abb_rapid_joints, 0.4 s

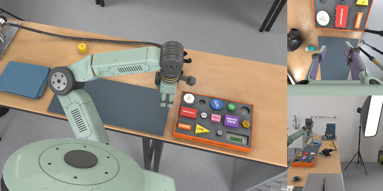R joints -46 111 57 117 55 106 5, 549 -115 121, 0 -1 -100, -100 -6 0, 51. Torso joints 579. Camera 88 -147 1000, 45 12 -89, 22 -98 -2
MoveAbsJ [-46.5,110.8,57.1,117.1,54.9,106.3,4.6], vmax, fine, tool0;
g_MoveTo 51.5;
Set_torso [579.2];

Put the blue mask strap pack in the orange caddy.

MoveAbsJ [-63.4,108.7,56.9,118.6,56.5,107.5,17.1], vmax, fine, tool0;
Set_torso [580.4];
